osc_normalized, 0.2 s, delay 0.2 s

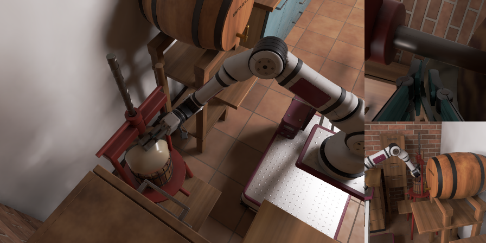R 673 -608 969, 98 -19 1, -4 -29 -96, 8. Camera 933 -220 1785, -42 -34 -84, -56 83 -6

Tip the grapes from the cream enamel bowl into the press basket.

[-0.005, -0.013, 0.011, 0.035, -0.028, -0.026, 0.98]
